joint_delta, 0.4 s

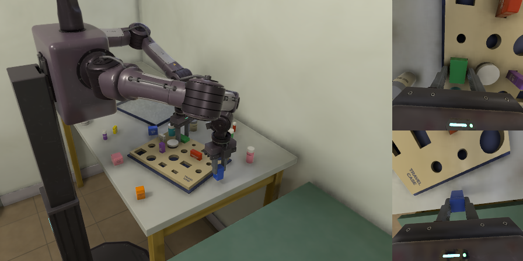R joints 98 67 -121 108 -66 -5 43, 411 -334 72, 0 0 -100, 100 -6 0, 28. L joints 89 4 -117 83 -63 2 96, 444 -23 40, 0 0 -100, -96 -27 0, 45. Torso joints 933. Base. Camera -174 -1019 771, 49 71 -51, 83 -56 2

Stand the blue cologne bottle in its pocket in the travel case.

R511402548506457530543495 L505503505508495501504500 B500500500
